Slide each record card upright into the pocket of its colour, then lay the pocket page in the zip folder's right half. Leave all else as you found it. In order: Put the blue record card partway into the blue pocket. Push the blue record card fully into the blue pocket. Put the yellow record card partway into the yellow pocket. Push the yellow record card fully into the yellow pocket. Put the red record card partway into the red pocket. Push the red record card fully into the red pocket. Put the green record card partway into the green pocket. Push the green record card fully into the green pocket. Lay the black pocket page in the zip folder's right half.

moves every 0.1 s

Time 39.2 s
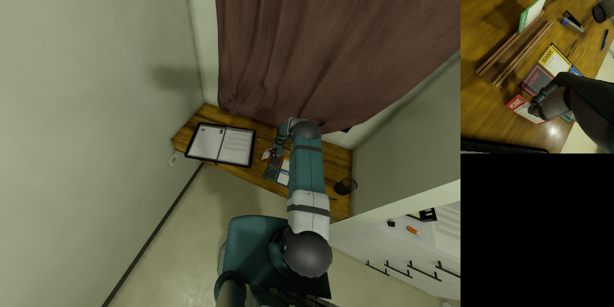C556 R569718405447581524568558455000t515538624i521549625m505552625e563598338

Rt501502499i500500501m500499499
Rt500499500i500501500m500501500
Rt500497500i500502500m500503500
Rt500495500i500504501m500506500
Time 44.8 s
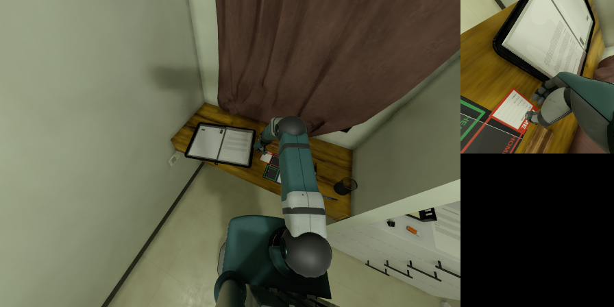C555 R558721407555584502429545554026t515526624i521567625m505568625e550593339

R498518500500494498500
R499515500500498499500
R500508499
hold
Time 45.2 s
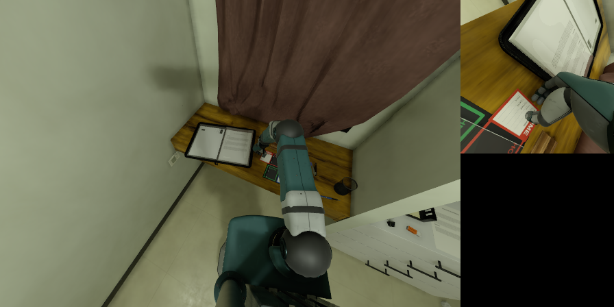C555 R557726407556583504428546551026t515526624i521566625m505568625e549598340

hold
R500501500500500500500i500502500
R501501500
R506501498i500503501
R511500496
R514500495497501499500
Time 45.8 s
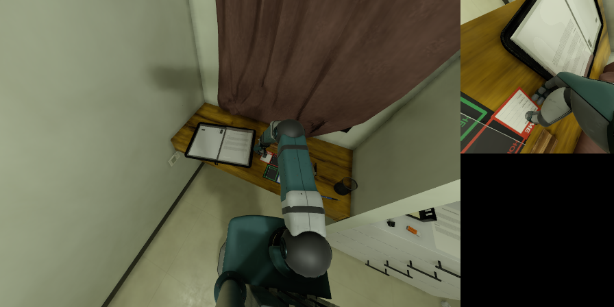C555 R559726406556583504428546552026t515526624i521567625m505568625e550597340

R515501495494501500500
R515502495492501500500i501502500
R515501495491501500500
R516501495493501500500
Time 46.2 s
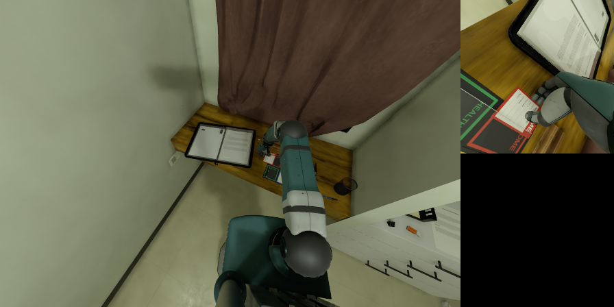C555 R565726404556583495429551548026t515526624i521567625m505568625e553599340

R515501494496500500500i500503501
R515501493
R514501493498500500500
R509500497490502501500
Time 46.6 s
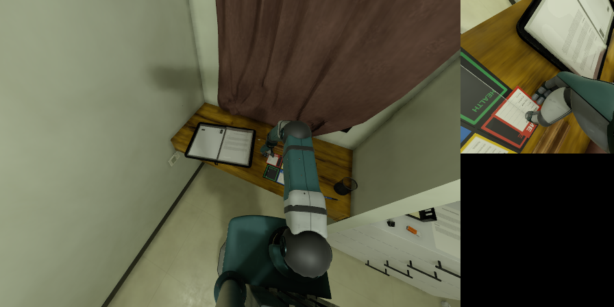C555 R571726402556582491429554546027t515526624i521568626m505568625e557599340

R504500501482503503500
R501500503479504503500
R500500502480504503500i500501500
R504500498486502502500
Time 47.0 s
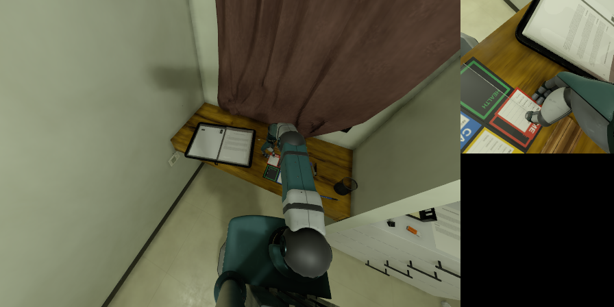C556 R571725401552578466429562533027t515526624i521570626m505567625e557616340

R509500494i500498499
R512501493m499501500
R513501494
R508501496
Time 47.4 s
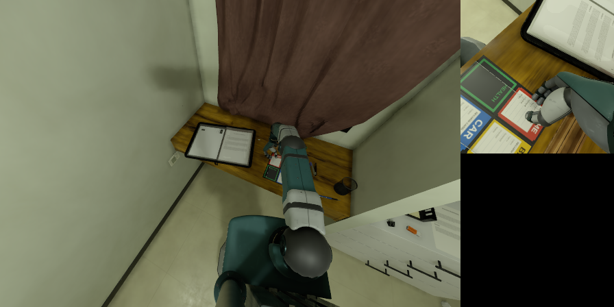C555 R576725399552577462428563530026t515526624i521568625m504567625e560618340

Rm500502501
hold
R500501500
hold
R500500500t500505500i500496500m500497501
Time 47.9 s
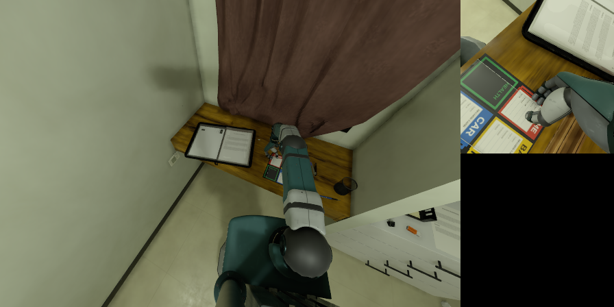C555 R576725399552577462428563530026t515526624i521568625m504567625e560618340

R498491501m500496500
R498480503501502500500i500496500m500496500
R505475505505510498500i500499500m500499499
R514478505509518497500t500505498i500497499m500498499
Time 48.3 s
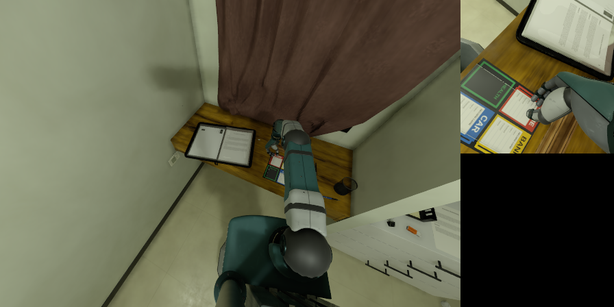C556 R578717400549578461433562540017t515531624i521564625m504563625e561610340

R521484505511524497500t500501500i499500500m500499500
R524489504512526498500t500504499i500498500m500498500
R525491503512526498500t501505499i500497500m500498500
R524491503512526499500t500498501i500499501m500500501
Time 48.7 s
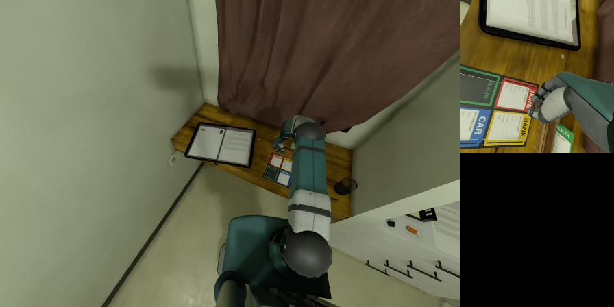C556 R587713401536584459457554572010t516536623i521561625m504561625e566599337

R524491502512526500500m500501500
R525491502513526500500i500501500m500501500
R525491503514526501500
R526491502514525501500
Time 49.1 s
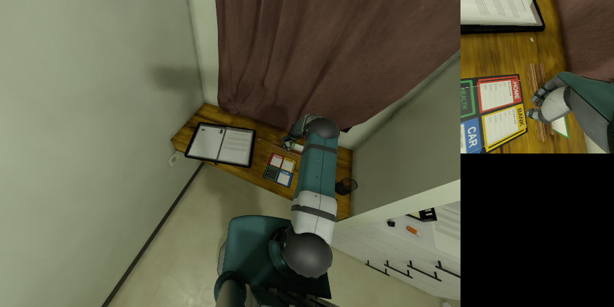C555 R597709403520592465489538592015t515532625i521561625m504562625e572591334

R526492501514525502500
R525492501514525503500
R526491502515525503500
R527492505515524504500
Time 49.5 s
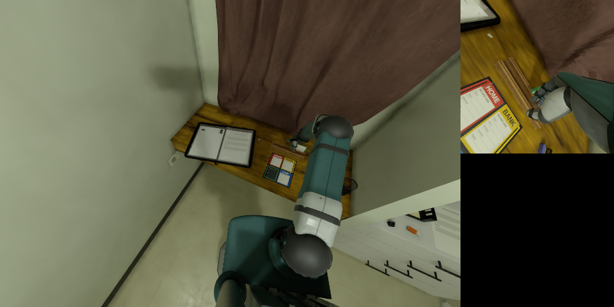C555 R607706405505598481524517596015t515532625i521562625m504562625e578585330

R530494514514521504500
R532497524513518504500
R526500527509512502500
R518502524504505501500
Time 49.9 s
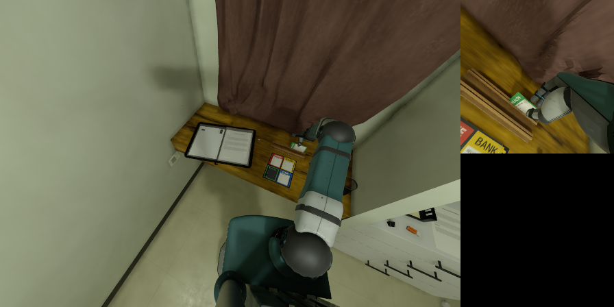C556 R618705415497600496544504589015t515532625i521562625m504562625e582590330

R509501514
R503500505
hold
hold
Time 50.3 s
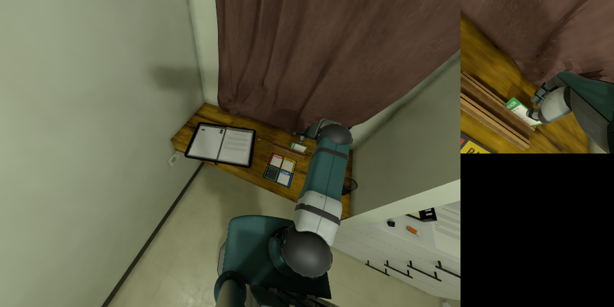C555 R620705417497600497545504589015t515532625i521562625m504562625e583594331

R500509500
R500518500
R500521499
R500518499
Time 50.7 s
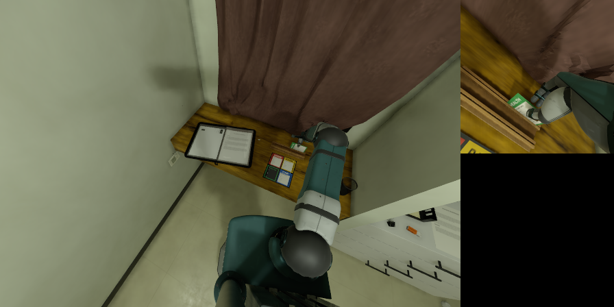C556 R620712417497600496545504589015t515532625i521562625m504562625e583599331

R500510499
R500503500
hold
Rt500506500i500496500m500495500
hold
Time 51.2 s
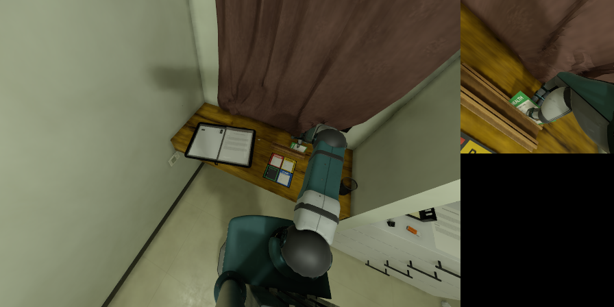C556 R620714417497600497545504589011t515534625i521560625m504559625e583601332

Rt500506500i500496500m500495500
Rt500506500i500496500m500495500
Rt500505500i500496500m500495500
Rt500505499i500496500m500495500
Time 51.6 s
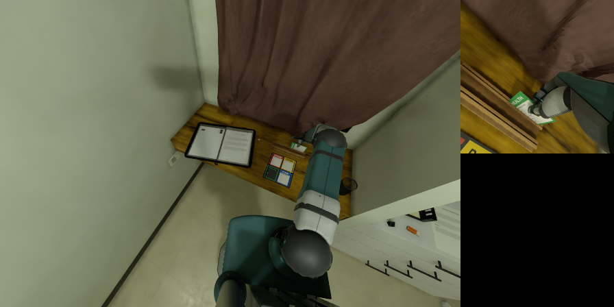C556 R620713417497600497545504589000t515540625i521555625m504554626e583601332

Rt500502499i500495500m500499500
Rt500503499i500499500m500499499
Rt501508498i500498499m500498499
Rt501510497i500497498m500497498
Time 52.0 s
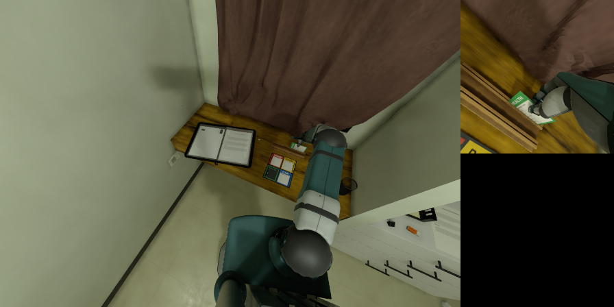C556 R620713417497600497545504589000t515541625i521554625m504554626e583601332

hold
R500498500i500496498m501496498
R500490500
R499481498
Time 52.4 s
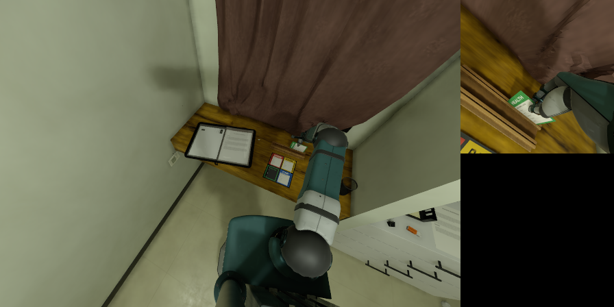C556 R620711417497600497545504589000t515542624i522554625m504554625e583600332

R495477489500503502500
R489479477500507505500
R482487465499511508500
R476496459499515511500
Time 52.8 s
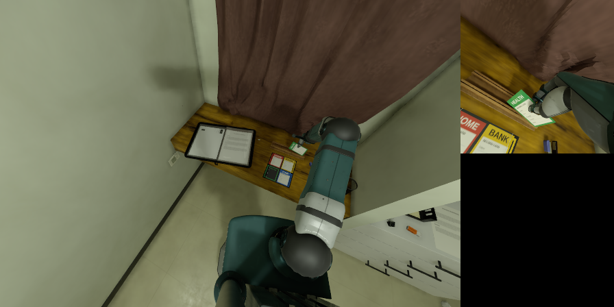C555 R614704406488599498555508583000t516542624i522554625m505554625e582585328

R471503464498519514500
R467506473497522517500
R466508481496524518500
R466509484495525517500
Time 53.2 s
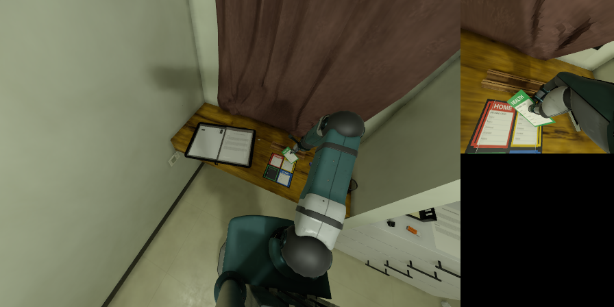C556 R599706395464593502575527560000t516542624i522554625m505554625e578578327

R465509485495525516500
R465509486494525515500
R463510486493526514500
R462510485493526513500
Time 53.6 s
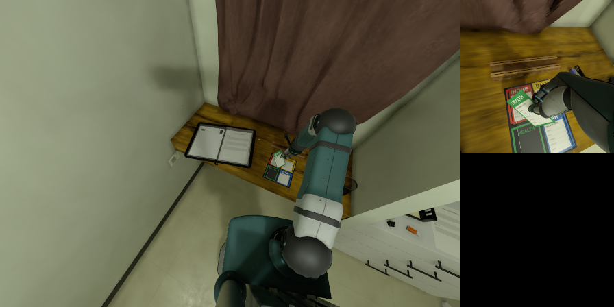C556 R583710389448584511584548526000t516542624i522554625m505554625e573577328

R462509485492527511500
R461509485491527510500
R460509484490526508500
R460509485490525506500
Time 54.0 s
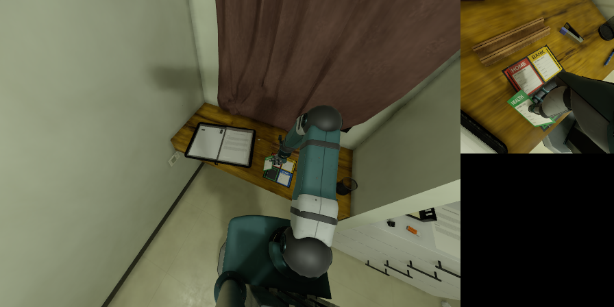C556 R566714382443579522579560486000t516542624i522554625m505554625e564577331

R466507487491522504500
R475505490493516502500
R487503495496508501500
hold
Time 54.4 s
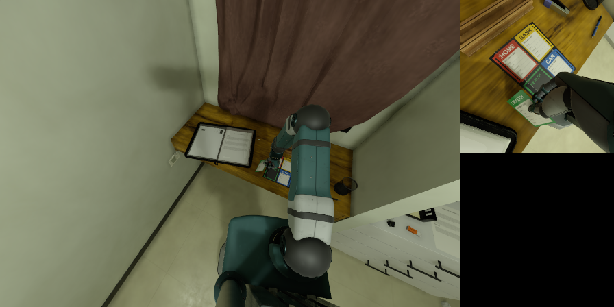C556 R557716379446580527572560466000t516542624i522554625m505554625e558577332

R500500500
R500500500500500500500
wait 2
R500503500500498500500
R500506500501496500500
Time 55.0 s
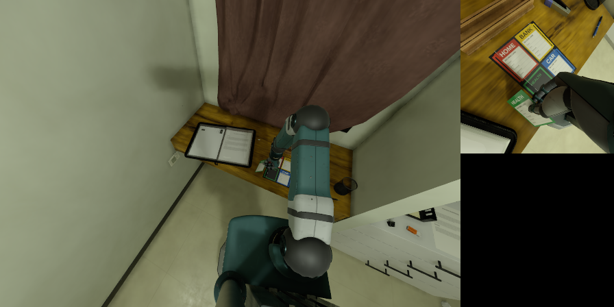C555 R557717379445580526573560467000t516542624i522554625m505554625e558578333

R500507501501496500500
R500507501501497500500t501506498i499496499m500497499
Rt500502500i500499500m500499500
Rt500499500i500501500m500501500
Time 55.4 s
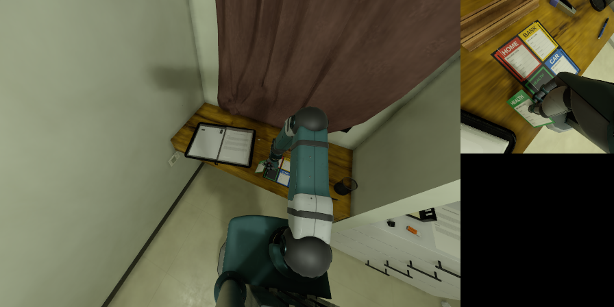C556 R557719379445580525574561471000t516541625i521555625m504554626e558580334

Rt500497500i500503500m500503500
R500500499t500495500i500505500m500505500
Rt500491500i500507500m500507500
Rt500494500i500504500m500505500
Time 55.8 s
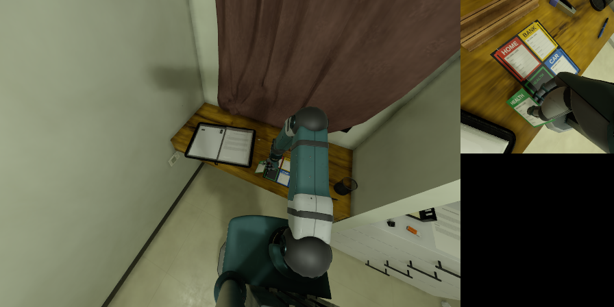C556 R557719379445580525574561471011t516535625i521561625m504560626e558580334

hold
hold
hold
R501500500
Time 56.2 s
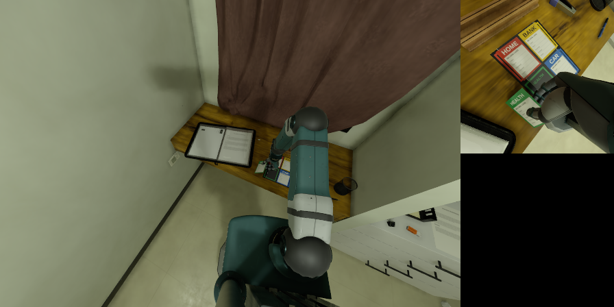C556 R557719379445580525574561471013t516533625i521561625m504561626e558580334

R502503500499501500500
R503505499499503500500t500497500i500502500m500502500
R503506499499503500500
R502505499499503500500t500495500i500505500m500505500
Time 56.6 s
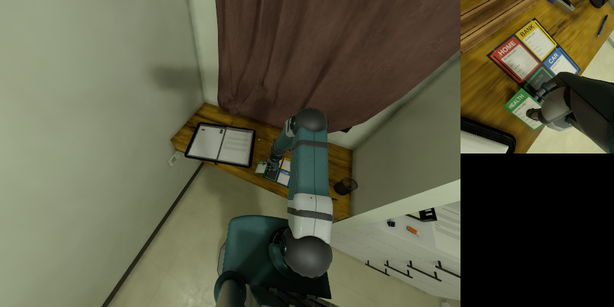C556 R558721379445580526573560467018t515531625i521563625m504563626e558581334

R501505499t500496500
R500505500500502500500t500495500i500504500m500505500
R500506500t500496500i500503500
R501505500
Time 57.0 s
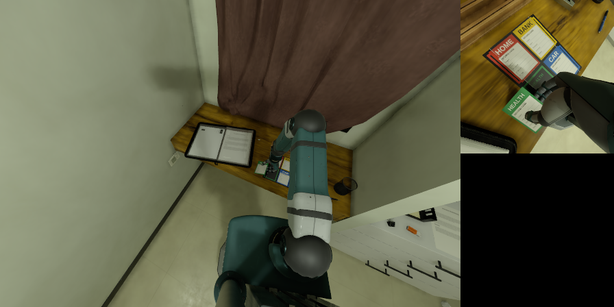C556 R558723379446580527572560465028t515525625i522568625m504569626e559583335

R504503498500501500500
R509501496499502500500
R515499493499504500500
R518498491500505500500
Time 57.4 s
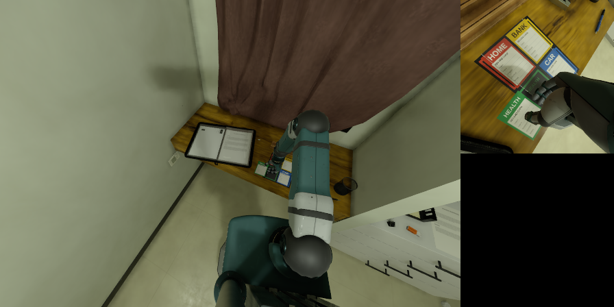C556 R563723377447580528570560462029t515525625i522569625m504569626e561584334

R513499494
hold
R500500500
hold
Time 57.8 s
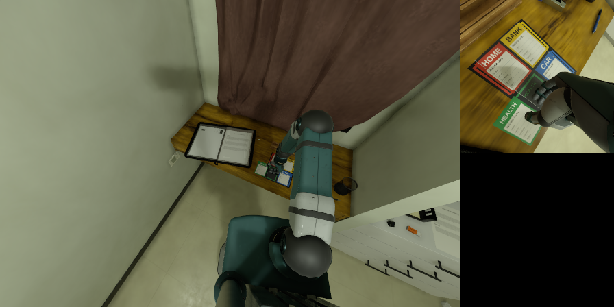C556 R565723376447580529570560461029t515525625i522569625m504569626e563583334

R500498500t500501500i500499500m500499500
R500490501501497500500
R499483502501492500500
R497486503502483499500
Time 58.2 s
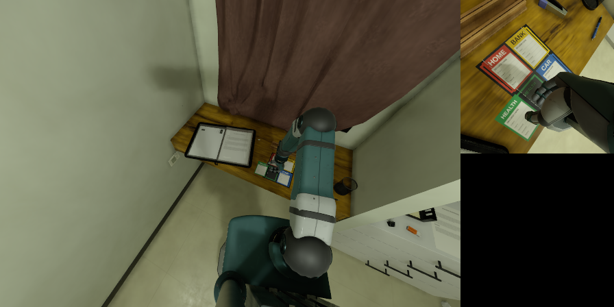C555 R565719376445580526573560468027t515526625i521568625m504568626e563580333

R496494504502475499500
R495499505503471499500
R495500506503471498500
R494500506503471498500
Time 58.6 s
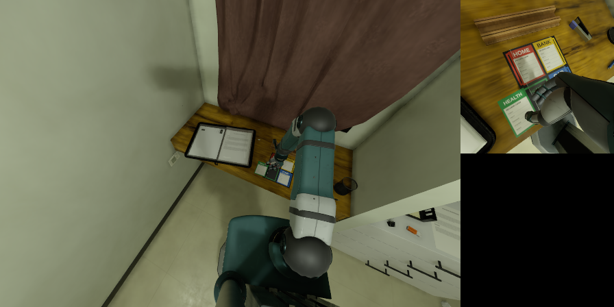C555 R562718378441580505581559503027t515526625i521568625m504568626e563579332

R494500506503471497500
R494500506503471497500
R494500506503471497500
R494500506503471497500
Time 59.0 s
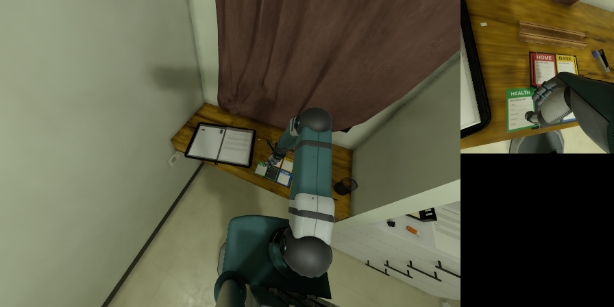C555 R560718379447583483573555540027t515526625i521568625m504568626e561580333

R493500505503471496500
R493500505502471496500
R492499505502471496500
R492500505503471495500
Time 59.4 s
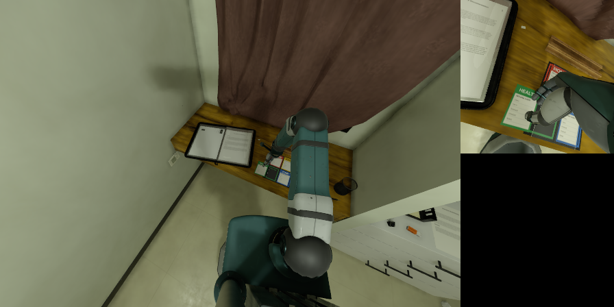C556 R558718381464587466552549570027t515526625i521568625m504568626e559581334

R492500504503471495500
R492500503502471495500
R492500503502471495500
R492500504503471494500
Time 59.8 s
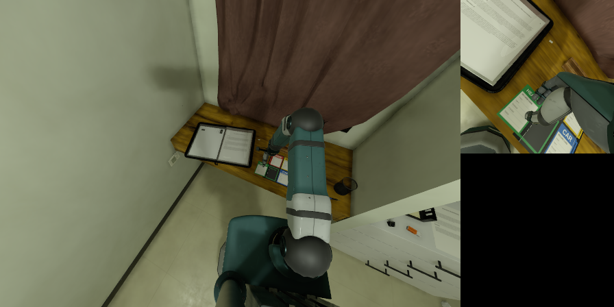C556 R555718382487590459521543588027t515526625i521568625m504568626e556582335

R492500504503471494500
R492500503502471494500
R492500502502472494500
R492500502503472494500
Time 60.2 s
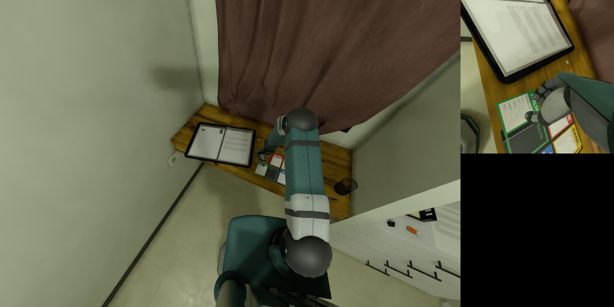C556 R553718384513592462485539591027t515526625i521568625m504568626e552582335

R492500502503471493500
R492500502503471493500
R492501501503472493500
R492501501503472492500
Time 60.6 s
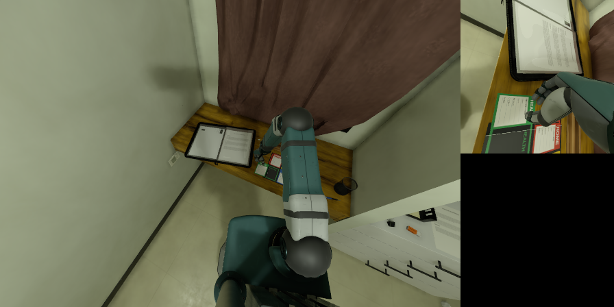C556 R551719385536590477453539579027t515526625i521568625m504568626e548581335

R492501501503472492500
R493501501503472492500
R494502500503474492500
R495509500502480494500
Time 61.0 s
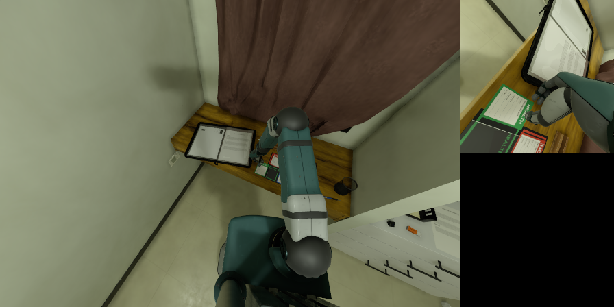C555 R548719386552586499430543557027t515526625i521568625m504568626e545581335

R497517500501486496500
R499518500501493498500
R499514500
R499508500
